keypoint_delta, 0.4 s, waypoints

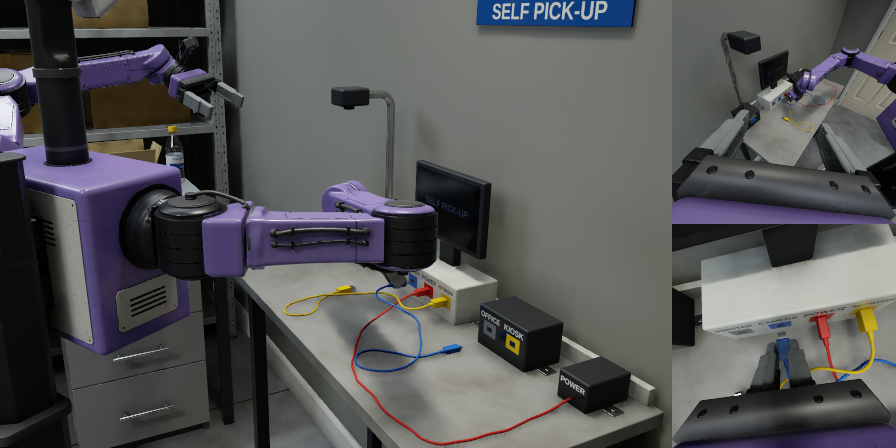R 122 509 1241, 50 83 25, 44 0 -90, 17. L -252 186 1471, 80 39 -45, -53 10 -84, 94. Camera 563, 0 30 95, 100 0 0

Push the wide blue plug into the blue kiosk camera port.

R516501510511499484496498514 L500500500
